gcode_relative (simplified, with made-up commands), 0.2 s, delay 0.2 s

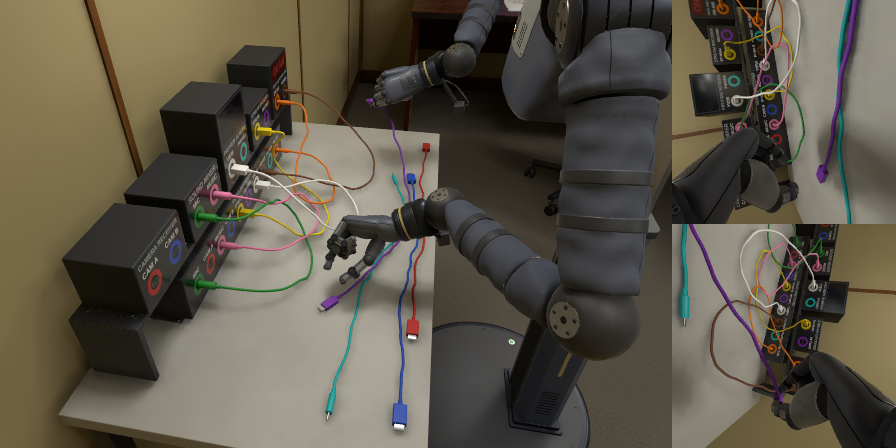R 375 -317 165, 59 -56 -59, 68 73 0, 4, tips 15 33 125, 16 60 126, 7 45 63, -10 43 56, -22 42 51. L 384 200 68, 51 62 -59, -78 62 -3, 15, tips 15 -25 125, 15 -68 125, 6 -43 74, -10 -40 66, -22 -39 59. Base. Camera 266 829 673, 15 -78 -61, -98 -18 0

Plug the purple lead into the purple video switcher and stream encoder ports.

T1 G91 G1 X0.0 Y0.0 Z0.0 A0.0 B0.0 C0.0 S0.0
T2 G91 G1 X-0.1 Y0.7 Z-0.7 A0.0 B0.0 C0.4 S14.6
